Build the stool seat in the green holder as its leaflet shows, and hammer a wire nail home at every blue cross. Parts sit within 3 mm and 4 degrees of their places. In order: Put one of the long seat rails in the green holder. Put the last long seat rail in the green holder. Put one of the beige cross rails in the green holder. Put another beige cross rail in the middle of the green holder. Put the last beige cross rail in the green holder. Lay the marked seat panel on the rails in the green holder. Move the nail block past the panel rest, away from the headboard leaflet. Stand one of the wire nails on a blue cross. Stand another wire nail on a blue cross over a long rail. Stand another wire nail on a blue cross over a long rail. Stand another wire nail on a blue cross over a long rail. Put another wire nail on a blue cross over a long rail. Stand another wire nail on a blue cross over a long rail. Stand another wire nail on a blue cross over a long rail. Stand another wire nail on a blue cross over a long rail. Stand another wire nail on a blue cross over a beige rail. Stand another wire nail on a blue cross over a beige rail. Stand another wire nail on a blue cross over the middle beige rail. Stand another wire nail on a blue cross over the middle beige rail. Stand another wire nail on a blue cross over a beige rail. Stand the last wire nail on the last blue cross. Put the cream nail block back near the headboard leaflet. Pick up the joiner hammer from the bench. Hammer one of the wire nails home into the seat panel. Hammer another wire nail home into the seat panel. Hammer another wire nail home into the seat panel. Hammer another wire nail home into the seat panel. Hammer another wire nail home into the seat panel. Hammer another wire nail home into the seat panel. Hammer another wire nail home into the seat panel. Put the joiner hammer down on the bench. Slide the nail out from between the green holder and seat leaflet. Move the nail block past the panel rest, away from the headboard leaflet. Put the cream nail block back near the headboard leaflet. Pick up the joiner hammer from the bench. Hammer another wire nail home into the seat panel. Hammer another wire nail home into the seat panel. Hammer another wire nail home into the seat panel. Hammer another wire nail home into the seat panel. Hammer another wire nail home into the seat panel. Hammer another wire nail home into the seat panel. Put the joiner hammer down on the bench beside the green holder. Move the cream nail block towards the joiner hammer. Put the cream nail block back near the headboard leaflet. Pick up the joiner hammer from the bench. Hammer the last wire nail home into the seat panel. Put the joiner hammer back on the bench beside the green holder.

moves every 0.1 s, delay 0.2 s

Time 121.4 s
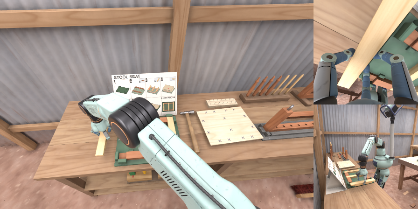C548 R427671351499600500600500509040t500463647i520513644m481513644e487567302 E495548

R547511500
R534517500500500501500
R517520500
R505516500
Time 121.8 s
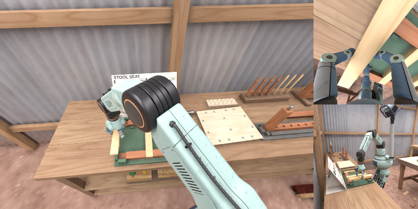C548 R444669351497600500599503510040t500463647i520513644m481513644e497553304 E495548

hold
R500501500
hold
R500500500
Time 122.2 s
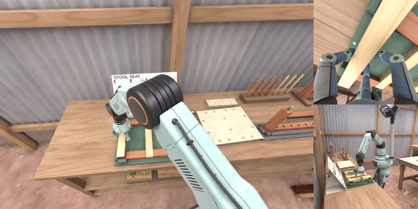C548 R451676351497600500599503510040t500463647i520513644m481513644e499554306 E495548

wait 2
R500501500
R501503500
R501505500
R501506499
